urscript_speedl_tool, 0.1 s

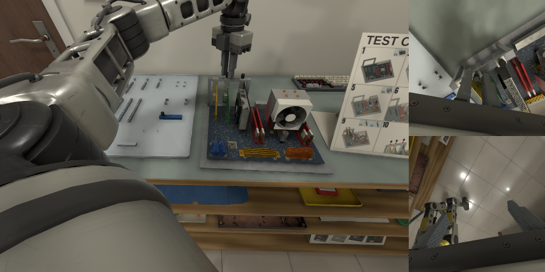R 515 102 -196, 0 100 0, 69 0 -72, 110. L 75 237 530, 0 100 0, 66 0 -75, 18. Base. Head 46 45. Camera 374, 0 70 71, 100 0 0

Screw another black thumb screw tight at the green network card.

speedl(in_tool([0.000, 0.000, 0.000, 0.00, 0.00, 0.00]), a=5) # right
rq_move(0) # right
speedl(in_tool([0.000, 0.000, 0.000, -0.01, 0.01, -2.21]), a=5) # left
rq_move(214) # left
set_base([0.000, 0.000, 0.00])
set_head([0.00, 0.00])
